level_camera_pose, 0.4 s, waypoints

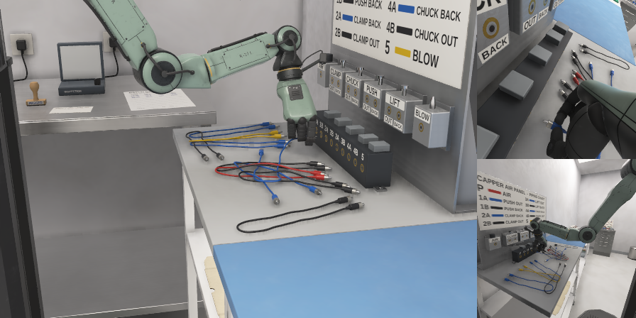R 172 438 1457, 10 95 31, 11 30 -95, 0, tips 22 43 128, 25 67 130, 8 54 76, -14 52 67. Base. Camera 477, 0 32 95, 100 1 0
R543610614510595531511530405000t500500500i500500500m500500500r500500500 B500500500

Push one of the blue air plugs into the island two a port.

R546612615510594532510531405000t504520489i504481487r500499500
